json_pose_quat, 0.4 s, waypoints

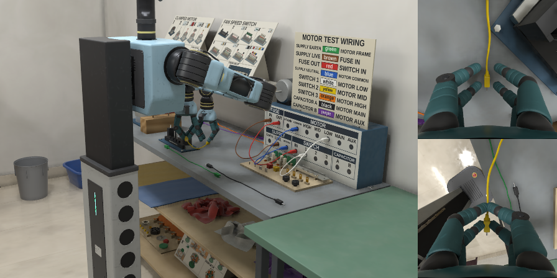R 226 20 937, 0 0 -100, 87 -50 0, 0, tips 18 -4 130, 19 5 130, -19 10 131, -19 -12 131. L 491 228 834, -1 0 -100, -54 84 1, 20, tips 18 18 131, 19 -18 131, -19 -18 131, -19 18 131. Base. Camera -843 -1441 1437, 60 75 -27, 78 -63 1
{"right": {"position": [0.226, 0.020, 0.937], "rotation": [0.001, 0.866, 0.501, -0.001], "gripper": 0.000, "thumb": [0.018, -0.004, 0.130], "index": [0.019, 0.005, 0.130], "middle": [-0.019, 0.010, 0.131], "ring": [-0.019, -0.012, 0.131]}, "left": {"position": [0.491, 0.228, 0.834], "rotation": [0.005, 0.279, -0.960, -0.003], "gripper": 0.020, "thumb": [0.018, 0.018, 0.131], "index": [0.019, -0.018, 0.131], "middle": [-0.019, -0.018, 0.131], "ring": [-0.019, 0.018, 0.131]}, "base": [0.000, 0.000, 0.000]}

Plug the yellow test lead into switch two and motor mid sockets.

{"right": {"rotation": [0.000, 0.863, 0.505, 0.000], "thumb": [0.018, 0.019, 0.115], "index": [0.019, -0.029, 0.104], "middle": [-0.019, -0.027, 0.104], "ring": [-0.019, 0.027, 0.104]}, "left": {"position": [0.491, 0.228, 0.812], "rotation": [0.000, 0.275, -0.962, 0.002]}}
